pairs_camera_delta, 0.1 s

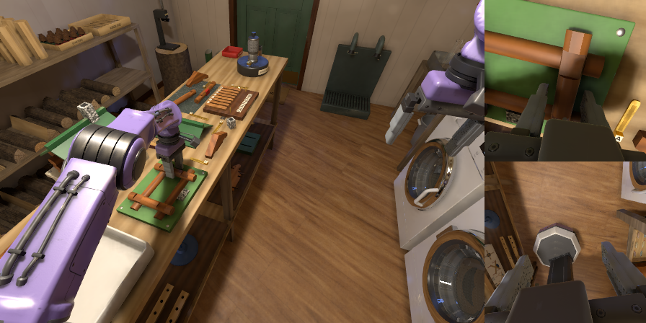R 341 -38 423, 0 69 73, 95 23 -22, 94. L -240 29 792, -6 79 61, 36 -55 75, 45. Base. Camera 1489, 0 -69 -73

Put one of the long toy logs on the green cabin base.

R: position x=+0 y=+0 z=+0 | L: position x=-7 y=-22 z=-34 rotation rx=+1.0 ry=+0.7 rz=+0.7 | base forward=+0 left=+0 turn_left=+0.0
